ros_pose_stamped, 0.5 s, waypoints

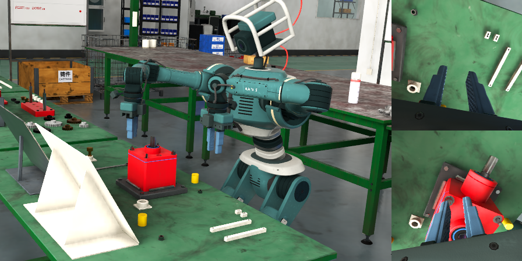R 533 -70 189, 0 0 -100, -80 -60 0, 20. L 406 250 205, 0 0 -100, -5 100 0, 30. Base. Camera 1423 1582 654, -56 -80 -23, -82 56 6
right_pose: {position: {x: 0.5335, y: -0.0697, z: 0.1890}, orientation: {x: 0.895, y: -0.447, z: -0.001, w: 0.001}}
right_gripper: {position: 0.0199}
left_pose: {position: {x: 0.4061, y: 0.2498, z: 0.2050}, orientation: {x: 0.026, y: -1.000, z: 0.001, w: 0.001}}
left_gripper: {position: 0.0299}
base: {forward: 0.0000, left: 0.0000, turn_left: 0.000}

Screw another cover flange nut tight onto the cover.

right_pose: {position: {x: 0.5071, y: -0.1319, z: 0.2118}, orientation: {x: 0.997, y: 0.075, z: -0.002, w: 0.000}}
left_pose: {position: {x: 0.3627, y: 0.1456, z: 0.1162}, orientation: {x: 0.081, y: -0.997, z: -0.003, w: 0.002}}
base: {forward: 0.0000, left: -0.0002, turn_left: 0.000}
